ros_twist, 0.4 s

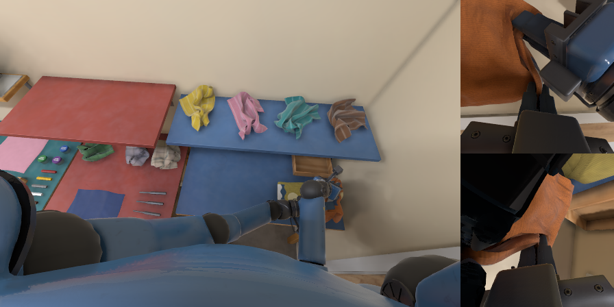R 449 -390 966, 41 -66 -62, 63 70 -33, 8. L 354 -352 982, 15 -98 11, -15 8 99, 8. Base. Camera 99 7 1731, 51 6 -86, 11 -99 0

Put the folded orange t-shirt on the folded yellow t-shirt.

right_twist: {linear: {x: 0.006, y: 0.046, z: -0.012}, angular: {x: -0.10, y: 0.09, z: 0.25}}
right_gripper: {position: 0.004}
left_twist: {linear: {x: 0.004, y: 0.037, z: -0.028}, angular: {x: 0.09, y: 0.04, z: -0.01}}
left_gripper: {position: 0.005}
cmd_vel: {linear: {x: 0.000, y: 0.000}, angular: {z: 0.000}}
